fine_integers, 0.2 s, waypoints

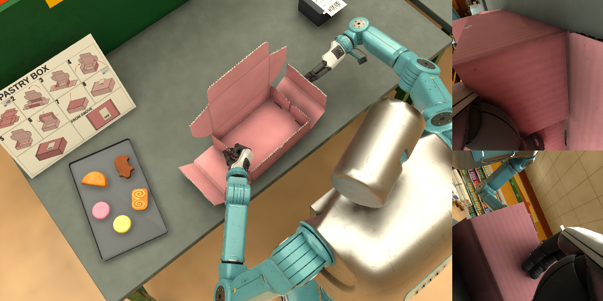R 534 -237 91, 23 75 -62, -35 66 67, 51, tips 15 14 125, 21 79 125, 4 80 125. L 516 119 45, 86 7 -50, -8 100 0, 0, tips 16 -38 124, 17 -49 125, 6 -45 63. Base. Camera -55 454 1527, 35 -20 -91, -61 -79 -6
53432,-23720,9082,-3242,25189,11187,5063,1516,1383,12458,2059,7940,12511,371,7952,12531,51575,11884,4496,-830,20988,501,0,1564,-3763,12377,1731,-4893,12482,609,-4479,6294,0,0,0

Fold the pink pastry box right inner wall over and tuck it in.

52537,-18681,8068,-3427,24934,11906,5131,1508,1389,12462,2156,7925,12507,324,7937,12517,51552,11968,4037,-744,20850,475,0,1860,-6633,10995,2380,-1810,10614,611,-4470,6314,15,-45,-1
